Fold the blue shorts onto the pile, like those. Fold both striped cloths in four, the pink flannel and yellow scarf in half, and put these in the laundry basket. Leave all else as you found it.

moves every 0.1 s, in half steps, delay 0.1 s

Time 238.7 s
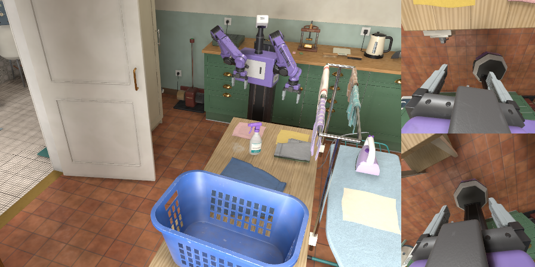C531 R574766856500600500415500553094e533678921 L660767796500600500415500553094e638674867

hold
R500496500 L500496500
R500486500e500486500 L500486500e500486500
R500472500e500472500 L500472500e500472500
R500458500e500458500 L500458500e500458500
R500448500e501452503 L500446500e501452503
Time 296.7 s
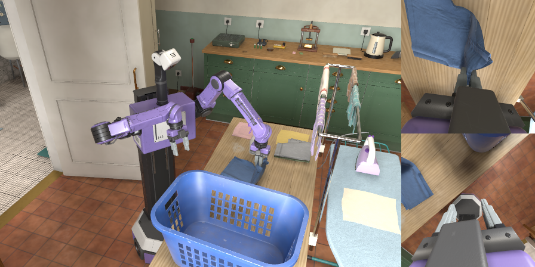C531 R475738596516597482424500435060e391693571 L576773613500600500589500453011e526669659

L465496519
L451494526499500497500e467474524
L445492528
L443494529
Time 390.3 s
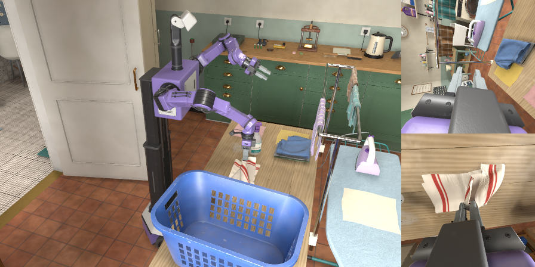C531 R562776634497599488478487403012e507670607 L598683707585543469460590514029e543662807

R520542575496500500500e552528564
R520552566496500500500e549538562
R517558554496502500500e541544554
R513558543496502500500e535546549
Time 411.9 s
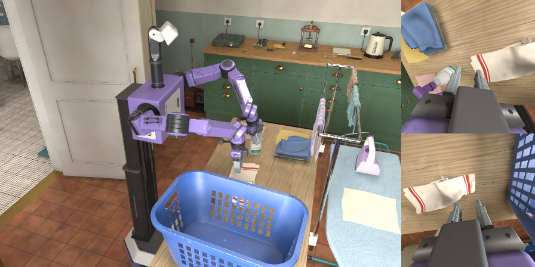C531 R547758580506600497466500406035e479668542 L580761649526596512433527430035e540678716

R531582490503500503500 L507580503490470517500e509550484
R527580490501500503500 L507578503489470515500e506550492
R524582491501500503500 L505580503487472514500
R522582490501500503500 L504578502487474514500
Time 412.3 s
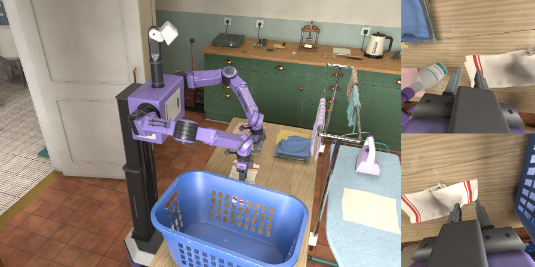C531 R553773579503600499466500406035e486678546 L582776649513599510446515417035e541688713

R520584490501500503500e523564517 L505578503488474512500
R517586488501500503500 L505576503488474512500
R515588487501500503500 L506576501488474512500
R512582488 L504570500489476510500
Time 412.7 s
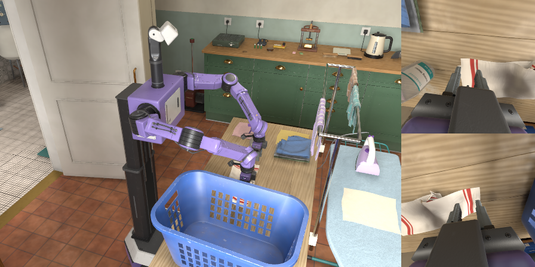C531 R556790577500600500466500406035e490690550 L583790650503600503460504408035e541697711

R508556493502500501500 L502548501492484507500
hold
L500502500
Le498504504
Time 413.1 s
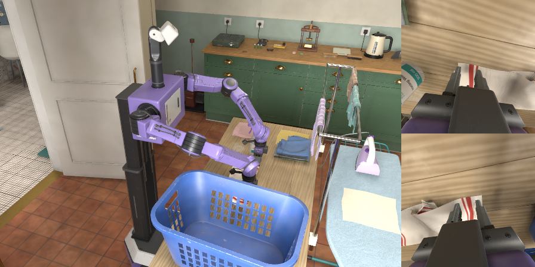C531 R558797576500600500466500406035e492695552 L583797650500600500467500406035e541701710

hold
hold
hold
R502508496 L501508498
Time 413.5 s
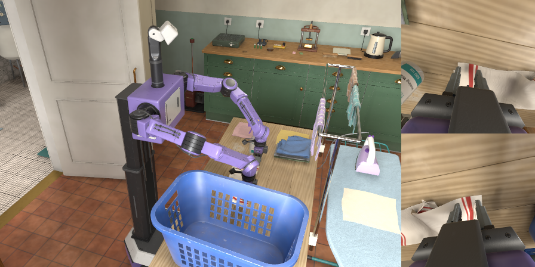C531 R558797576500600500466500406035e492695552 L583797650500600500467500406035e541701710

R502516492 L501516498
R502526490 L502526496
R504528491e500526504 L502528496
R505528494e498528504 L501528498
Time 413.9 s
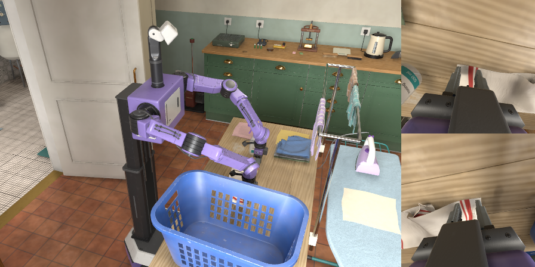C531 R558800574500600500466500406035e492697553 L583800649500600500466500406035e541703709

R502524496 L500524500
R501518498 L500518500
R500514500 L498514499
R500510500 L500510500
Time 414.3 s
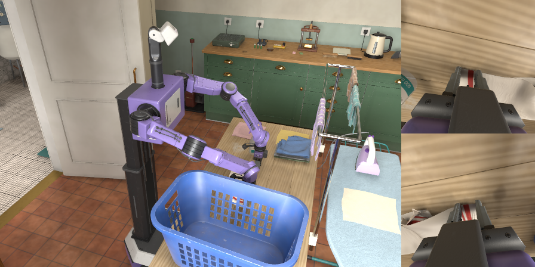C531 R558805574500600500466500406035e492702554 L583804649500600500467500406035e540706707

L500506500
hold
R500504500
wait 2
R499504502500500500492 L500504500501500498496
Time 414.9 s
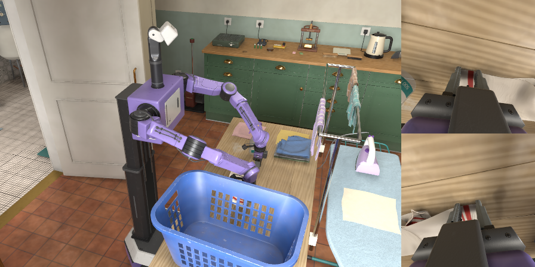C531 R558805574500600500466500406035e492702554 L583805649500600500466500406034e540707706

R501504503500500500490 L499504497
R501504503500500500490
R501504503500500500490 L499504497502500501496
hold
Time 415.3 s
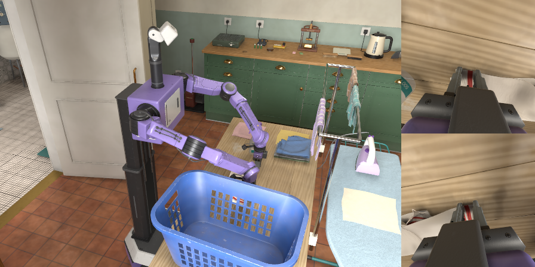C531 R558805574500600500466500406016e492702554 L583805649501600500466500406027e540706706

R501504503500500500494 L501504498500500500496
L499504497500500500500
R501504503499500502497 L501504498500500500496
R501504503 L499504497
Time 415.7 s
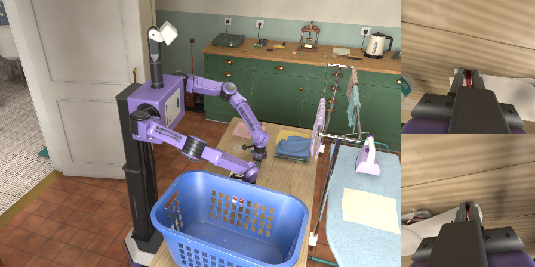C531 R559805575500600500466500406005e493702555 L583805648500600500466500406019e540706706

R501504503500500500495 L501504498500500500496
R501504503 L499504497
R501504503 L501504498500500500496
hold
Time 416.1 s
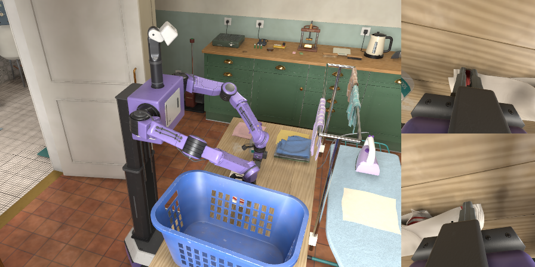C531 R559805575500600500466500406000e493702555 L583805648500600500466500406015e540706706

L500504500500500500497
hold
L502504501501500498497
hold
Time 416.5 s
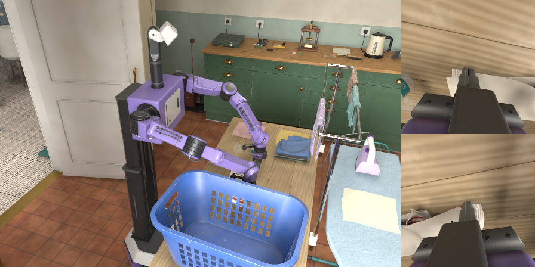C531 R559805575500600500466500406000e493702555 L583805647500600500466500406000e540706705

hold
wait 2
R501494503 L500496500
R499486506500500500523 L498486499502500501523
R500486509 L498486499
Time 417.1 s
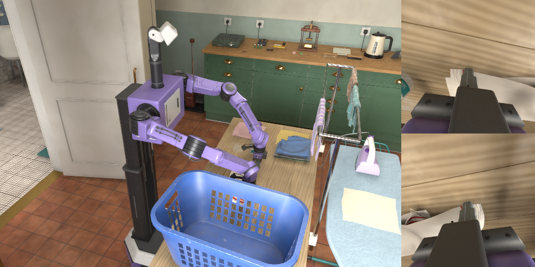C531 R559804575500600500466500406000e493701555 L583804647500600500466500406000e540706706

R499490511500500500540 L496492498500500500533
R500496513500500500540 L495498497
R501500516500500500540 L495498497500500500522
R502502514500500500540
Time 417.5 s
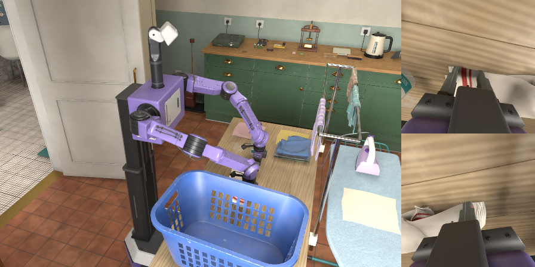C531 R559803578500600500466500406006e493700556 L582803647500600500466500406061e540705706

R501502512500500500540 L496500498
R499500506500500500528 L498502499
R499502502 L498502499
R500504500 L500506500
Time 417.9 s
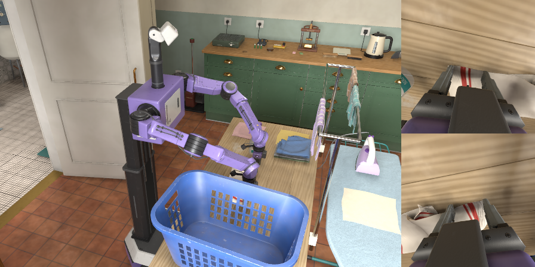C531 R559803579500600500466500406068e494700556 L581803647500600500466500406068e540705706

R500508500 L500508500
R500510500 L500510500
R500510500 L500510500
R500508500
